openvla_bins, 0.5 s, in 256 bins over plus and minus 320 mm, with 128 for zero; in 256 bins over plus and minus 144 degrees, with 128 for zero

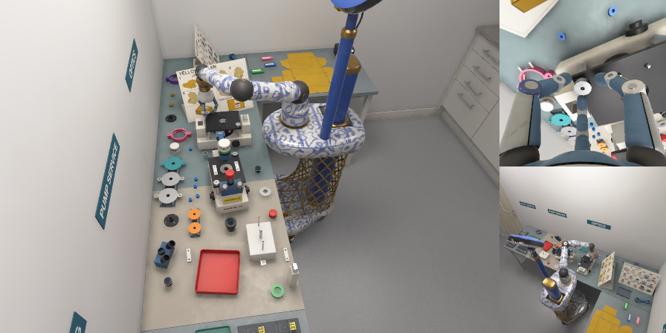R -231 -298 1779, 0 66 75, 71 53 -46, 39, tips 0 -27 147, 23 14 146, -24 13 147. Base. Camera 2093, 0 -66 -75

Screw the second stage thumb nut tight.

128 125 125 128 103 99 70 128 128 128 128 128 128 128 128 128 128 128 128
